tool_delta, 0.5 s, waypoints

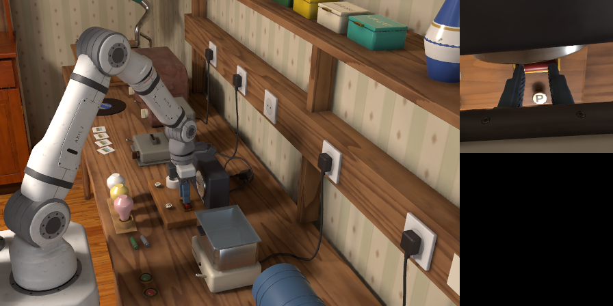R -112 864 1425, 3 100 2, 33 1 -94, 28. Camera 1730, 1 45 89, 100 -3 0

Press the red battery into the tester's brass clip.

R499500517
